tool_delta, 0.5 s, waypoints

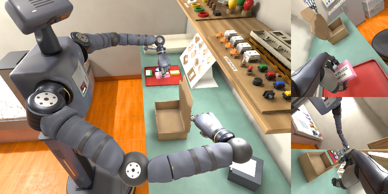R 189 594 458, 1 81 58, -53 -49 69, 32, tips 15 14 125, 15 80 126, 6 44 74, -10 40 66, -22 39 59. L 84 730 1026, 1 100 1, -24 0 97, 35, tips 15 -12 124, 15 -79 125, 6 -44 68, -10 -41 60, -21 -40 55. Base. Camera 1664, -3 68 74, 100 4 0

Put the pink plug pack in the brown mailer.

R500500500500500500499t500501500i500500500m500500499r500500500l501500499 L529430464501501463485t500487499i501512499m500500496r500499497l500499496 B500500500
